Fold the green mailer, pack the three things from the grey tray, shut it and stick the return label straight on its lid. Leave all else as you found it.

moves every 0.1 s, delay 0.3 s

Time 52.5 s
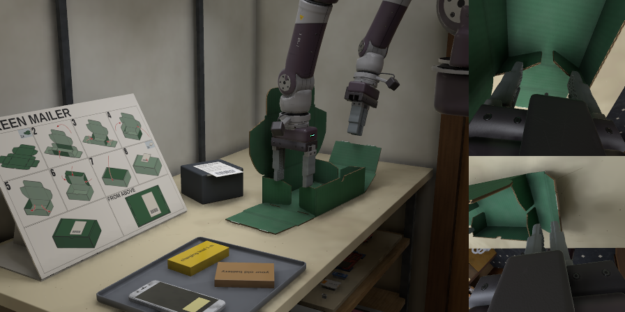C513 R580577637475592471560538571014e619467622 L532593576499600500575500434070e550472553

hold
hold
R506507505497500502500
R512514510495501504486
R512522511494501504500
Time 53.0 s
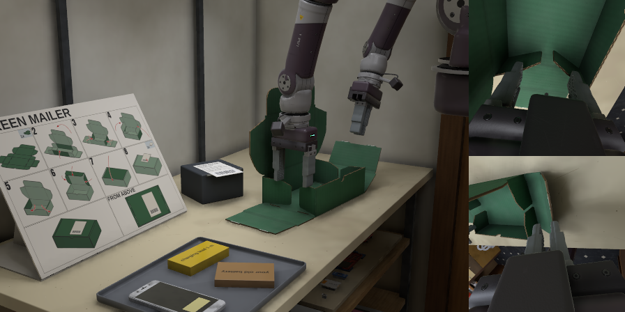C513 R580577637475592471560539570014e619467623 L532593577500600500575500434070e550472553

R507525506495501504500
R497523496496500504500
R489517487497500504500
R485511482497500503500
R484506481497500503515
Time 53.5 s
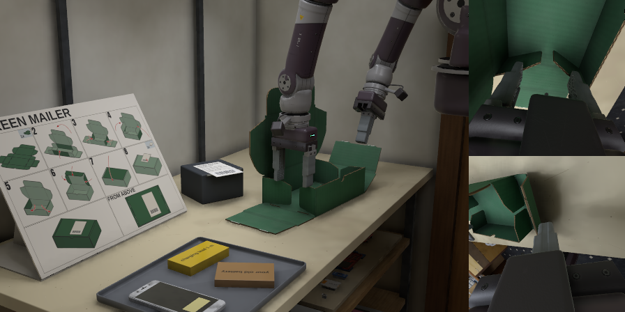C513 R585585641469588464558548566000e623477629 L532593577499600500575500434070e550472553

R484503480496500504500
R483502479495501505530e491506497 Le499507500
R482504479495501504500
R482506478496500503518
R483505480499500502500
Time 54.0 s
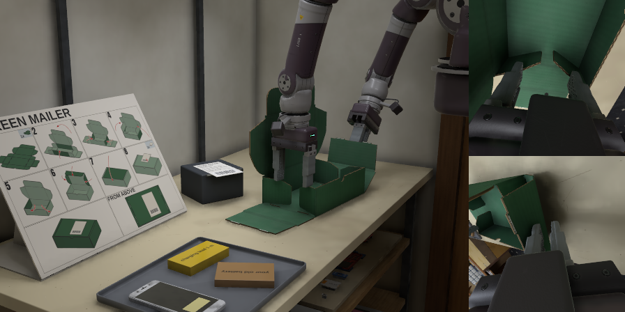C513 R577591632463582457554557562030e618485628 L532593577500600500575500434070e550472553

R485503482501500500503
R487500484504500497500
R489498486506500494500
R490498487507500494500
R490498487506499495495
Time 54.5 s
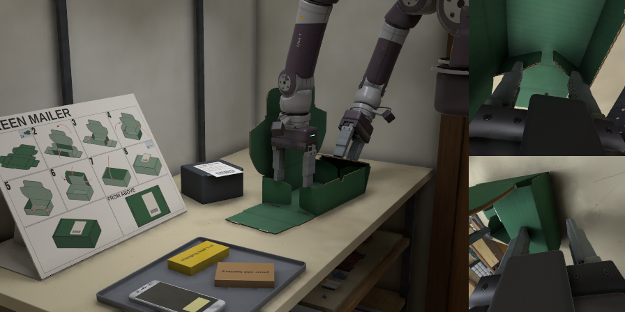C513 R569593623460579454552561560058e613487624 L532593577499600500575500434070e551472553

R491499488507499494500
R492499491508500493500
R495500495505500495500
R498500498502500498500
hold
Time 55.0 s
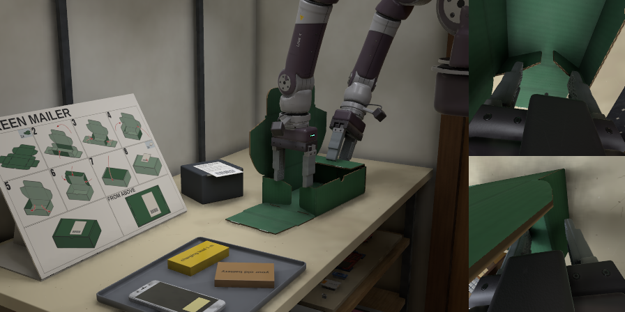C513 R563593616470589465558546567053e605480614 L532593577500600500575500434070e551472553

hold
R501504499506499494500
R501508499512499489497
R501510499515500487500
R501511499516500487500
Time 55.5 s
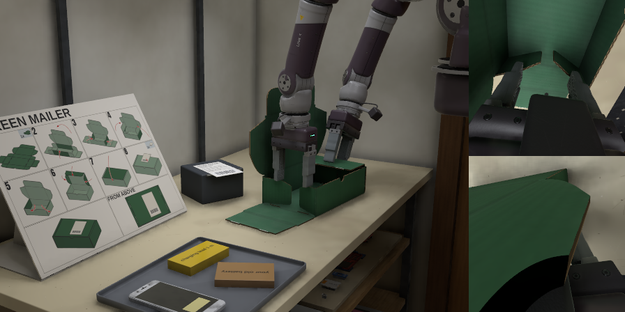C513 R562593615472591468560542568053e604480613 L532593577500600500575500434070e551472553

R501514500517500489500
R500516501518500493500 L501507497500500500497
R499514502515501502500
R499511503511501511492
R502508504509501514500
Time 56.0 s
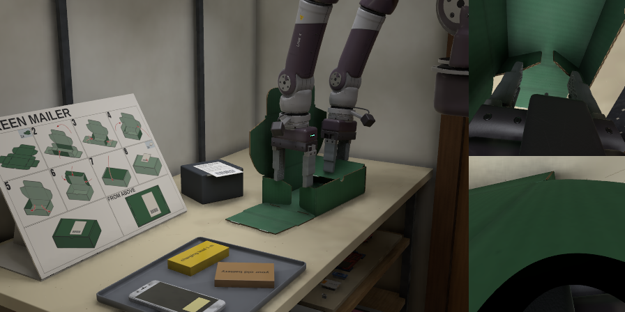C513 R563598616492599492565512575050e595479605 L532593577500600500575500434070e551472553

R503504507510501514489 L501506498500500500496
R503501507511501513500
R503500507513501512490
R503500506514500510500
R501499505514501509490 L502506498
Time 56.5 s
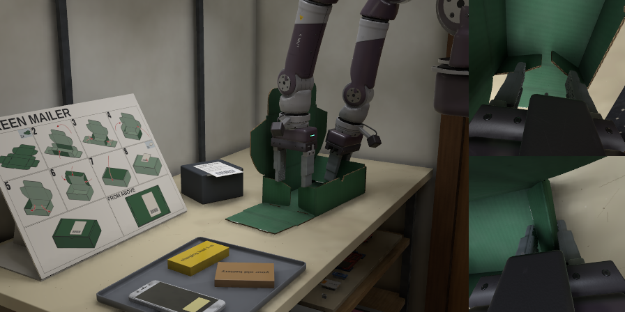C513 R562603618474595515565506575032e594481601 L532593576500600500576500434062e550473553

R501499505512501508500
R500499503511501507491
R500500502507501505500
R499501501504501502500
hold
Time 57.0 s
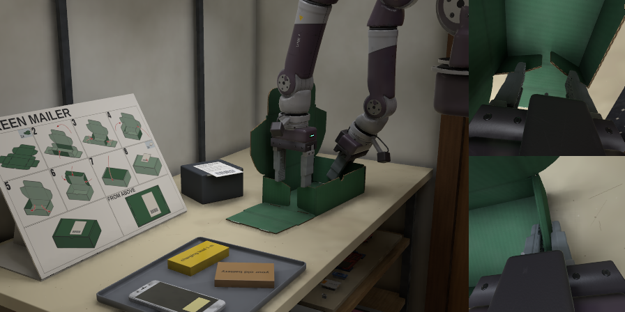C513 R563602620458584534565502576015e593485597 L532593576500600500575500434063e550473553

R500501501502501500497
R500502501
R500504501
R500507501e494508501 Le499505500
R500511501
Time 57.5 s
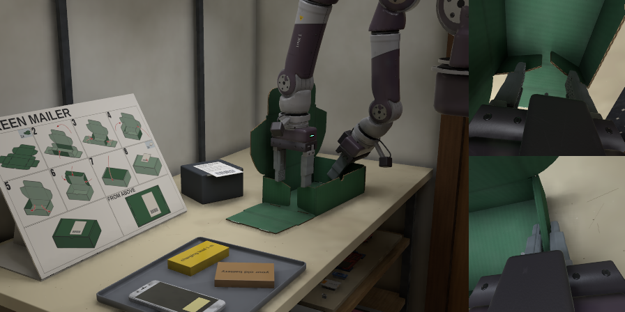C513 R563602620456582537565501576014e593486597 L532593576500600500575500434063e550473553

R500515501
R500517500
R500516500
R500514500
R500514500
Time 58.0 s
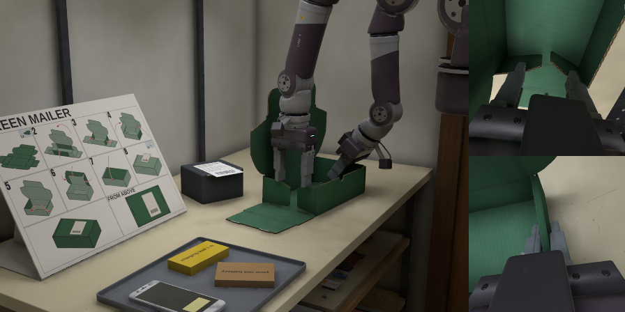C513 R562604621455581538565500576014e592489597 L532593576500600500576500434063e550473553

hold
hold
hold
hold
R500512500502500501496
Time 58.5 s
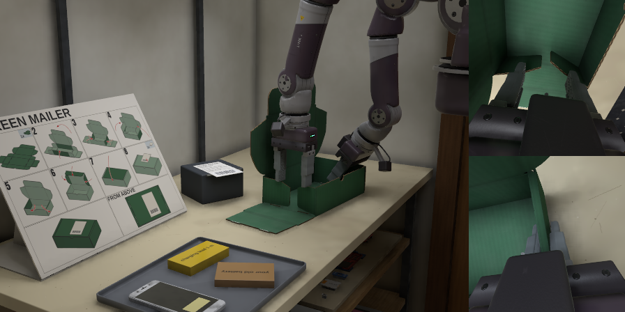C513 R563605620456582537565500576014e591489598 L532593576500600500575500434062e550473553

R499512500502500501508
hold
hold
R500511501
R501511502
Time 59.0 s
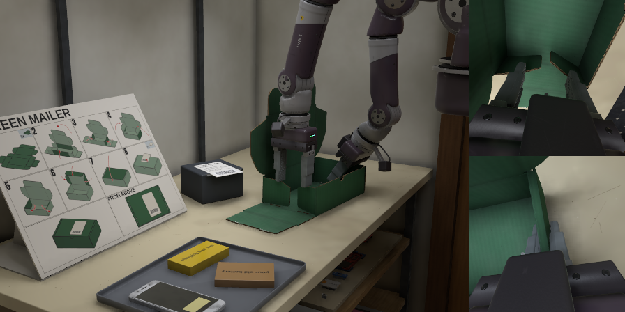C513 R563605620457582537565500576013e591489597 L532593576500600500575500434062e550473553

R501512503
R502512503
hold
R502512503
hold
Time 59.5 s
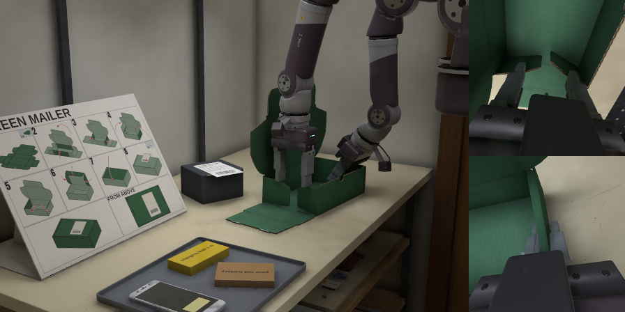C513 R563605620457582537565500576014e591489598 L532593576500600500576500435062e550473553

hold
R501513503
R501514503
R501515503
hold
